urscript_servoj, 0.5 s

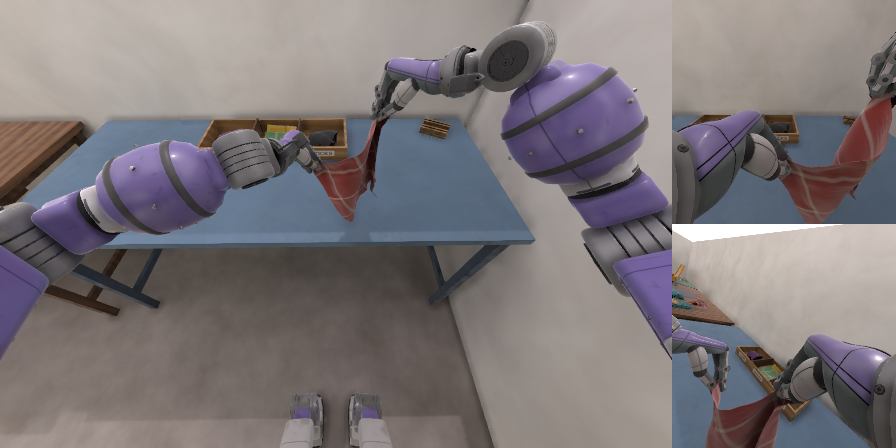R joints 71 40 -37 101 71 -58 8, 568 -84 365, 19 41 -89, 75 52 40, 0, tips 12 42 125, 22 48 125, 4 51 127, -12 47 122. L joints 75 43 -70 115 23 -60 102, 544 42 258, 27 -54 -80, -96 -26 -15, 0, tips 13 -40 125, 18 -50 126, 4 -49 126, -13 -47 121. Torso joints 496. Base. Head 0 54. Camera 122 0 600, 59 0 -81, 0 -100 0
servoj([1.2381, 0.7015, -0.6451, 1.7653, 1.2442, -1.0153, 0.1477]) # right
rq_move(255) # right
set_thumb([0.012, 0.042, 0.125]) # right
set_index([0.022, 0.048, 0.125]) # right
set_middle([0.004, 0.051, 0.127]) # right
set_ring([-0.012, 0.047, 0.122]) # right
servoj([1.3024, 0.7545, -1.2199, 2.0118, 0.3967, -1.0444, 1.7753]) # left
rq_move(255) # left
set_thumb([0.013, -0.040, 0.125]) # left
set_index([0.018, -0.050, 0.126]) # left
set_middle([0.004, -0.049, 0.126]) # left
set_ring([-0.013, -0.047, 0.121]) # left
set_torso([0.496])
set_base([0.000, 0.000, 0.0000])
set_head([-0.0006, 0.9426])

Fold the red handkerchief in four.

servoj([1.1523, 0.7426, -0.6458, 1.9306, 0.9766, -1.0434, 0.4921]) # right
set_thumb([0.018, 0.063, 0.116]) # right
set_index([0.019, 0.037, 0.120]) # right
set_middle([0.005, 0.042, 0.122]) # right
servoj([1.4178, 0.7858, -1.2685, 2.0524, 0.4895, -1.1616, 1.5686]) # left
set_thumb([0.017, -0.063, 0.116]) # left
set_index([0.020, -0.037, 0.120]) # left
set_middle([0.004, -0.042, 0.123]) # left
set_head([-0.0018, 0.9422])
